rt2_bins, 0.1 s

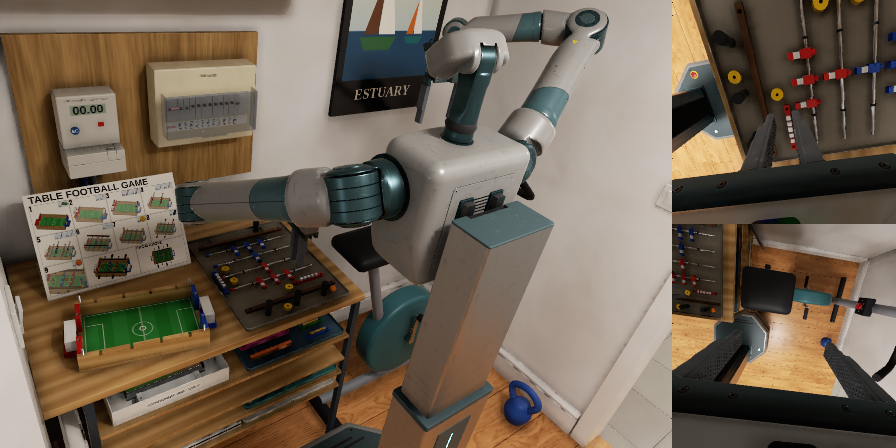R 462 -388 1376, 0 0 -100, 0 -100 0, 128. L 468 71 950, -1 0 -100, 100 -3 -1, 26. Base. Camera -569 806 1903, 65 -54 -53, -57 -81 14

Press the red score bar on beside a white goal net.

0 128 128 128 128 128 128 0 128 116 117 128 128 129 204 128 128 128
